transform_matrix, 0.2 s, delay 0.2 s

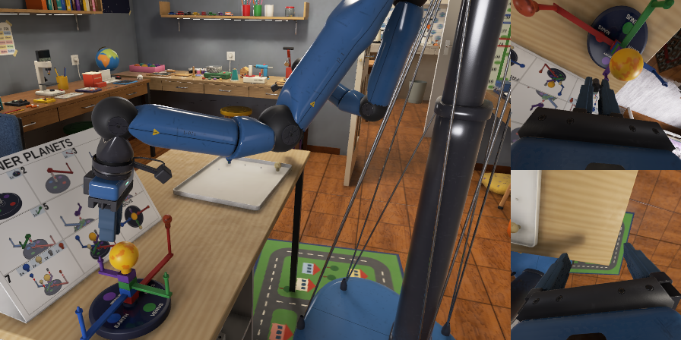R 476 -298 139, 16 -3 -99, 56 -82 12, 94. L 427 664 153, 16 8 -98, -48 88 -1, 15. Base. Camera -106 1075 535, 44 -81 -38, -88 -48 2
right matrix: 0.811 0.562 0.165 0.476 0.573 -0.819 -0.030 -0.298 0.118 0.119 -0.986 0.139; gripper: 0.094
left matrix: -0.864 -0.477 0.160 0.427 -0.471 0.879 0.077 0.664 -0.177 -0.009 -0.984 0.153; gripper: 0.015
base: 0.000 0.000 0.000

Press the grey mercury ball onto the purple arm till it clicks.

right matrix: 0.811 0.562 0.164 0.476 0.573 -0.819 -0.031 -0.298 0.118 0.119 -0.986 0.139
left matrix: -0.854 -0.495 0.158 0.423 -0.488 0.869 0.082 0.690 -0.177 -0.007 -0.984 0.148; gripper: 0.008
